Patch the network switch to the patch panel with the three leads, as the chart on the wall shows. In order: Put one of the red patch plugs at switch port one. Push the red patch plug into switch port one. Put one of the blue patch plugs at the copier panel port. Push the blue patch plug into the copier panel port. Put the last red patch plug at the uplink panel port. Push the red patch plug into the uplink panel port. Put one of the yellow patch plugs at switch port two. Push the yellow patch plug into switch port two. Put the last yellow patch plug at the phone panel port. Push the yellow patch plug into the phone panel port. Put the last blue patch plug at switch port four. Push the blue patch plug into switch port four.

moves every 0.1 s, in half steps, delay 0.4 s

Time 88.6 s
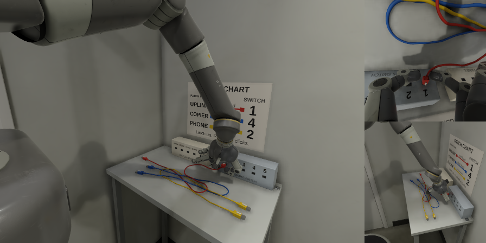C514 R546593419510588546417483553018t500478658i530624658m500519660r470623659e486455355

R502498507t500503498i500499501m500494497r500499500
R504498508t500500499i500501499m500499500r500502498
R508498509t500503499i500499501m500496498r500500499
R511496511t500504499i500495505m500494497r500498502
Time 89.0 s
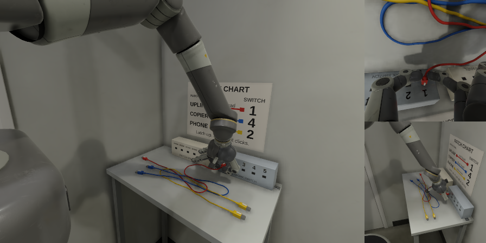C514 R545594419513588545420482557008t500483658i530624658m500514660r470623659e485454355

R511496516t500504499i500491507m500493497r500494505
R509496517i500491507r500493505
R511494519i500492506m500495498r500493505
Rt500502500i500492505m500497499r500494504
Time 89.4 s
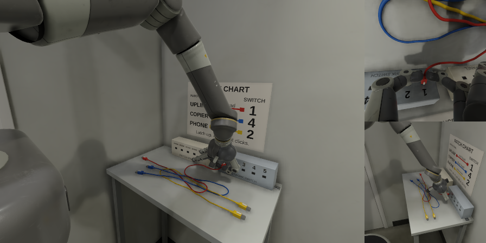C514 R545593420513589545420483557004t500484656i530623659m500511659r470620661e485455356

Ri500492505r500494504
Rt500501501m500498500r500496502
Ri500496502m500499500r500499500
Ri500498501r500502499
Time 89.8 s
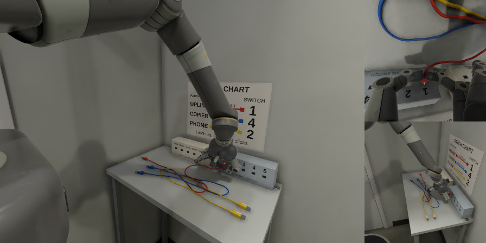C514 R546593421513589545420482557002t500485656i530613666m500510658r470612668e485456356

R504494508t500498501i500504497m500502500r500506496
R500490503t500494502i500514491m500508501r500512491
R498484499t500491502i500516489m500511501r500514489
R496478495t500491502i500514489m500510501r500512490
